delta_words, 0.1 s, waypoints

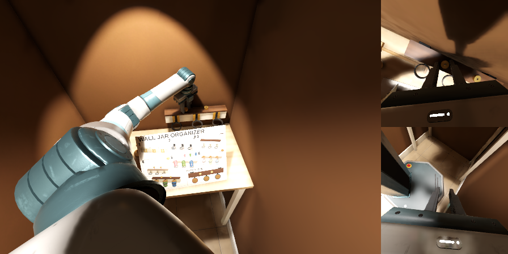R 218 948 -122, -24 81 54, 85 -10 52, 30. L -29 639 767, -3 96 28, 76 -16 64, 35. Base. Head 48 46. Camera 1650, 0 72 69, 100 0 0

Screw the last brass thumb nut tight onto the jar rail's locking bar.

R right 0 tipaway 0 L right 0 cw 1 close 13 B500500501
